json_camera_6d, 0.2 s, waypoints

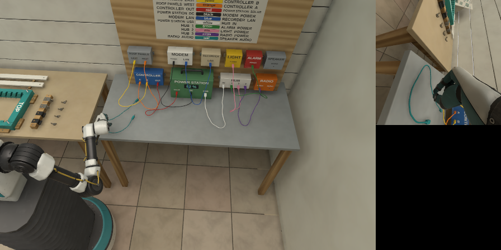R -493 -11 1599, 34 3 94, -84 -44 32, 0, tips 14 37 123, 18 48 125, 6 44 67, -10 42 60, -21 40 54. Base. Camera 2168, 1 -60 -80
{"arm": {"position": [-0.493, -0.011, 1.599], "rotation": [-0.429, 0.895, 0.120, -0.838, -0.444, 0.316], "gripper": 0.000, "thumb": [0.014, 0.037, 0.123], "index": [0.018, 0.048, 0.125], "middle": [0.006, 0.044, 0.067], "ring": [-0.010, 0.042, 0.060], "little": [-0.021, 0.040, 0.054]}, "base": [0.000, 0.000, 0.000]}

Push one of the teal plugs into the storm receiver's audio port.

{"arm": {"position": [-0.463, -0.041, 1.609], "rotation": [-0.379, 0.924, 0.054, -0.875, -0.377, 0.303], "gripper": 0.002, "thumb": [0.015, 0.030, 0.123], "index": [0.017, 0.063, 0.126], "middle": [0.006, 0.044, 0.072], "ring": [-0.010, 0.041, 0.064], "little": [-0.021, 0.039, 0.058]}, "base": [0.001, -0.001, -0.001]}
